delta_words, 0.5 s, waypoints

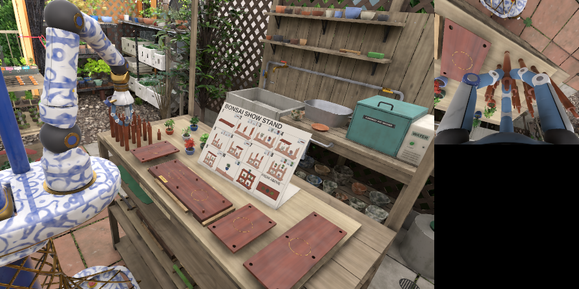R -377 476 1076, 1 100 0, -64 1 77, 13, tips 0 -14 146, 13 8 146, -13 7 146. Base. Camera 640, 4 46 89, 100 -8 0

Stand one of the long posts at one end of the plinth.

R right 27 up 36 near 29 close 13t500514493i484490490m517491490 B500500500
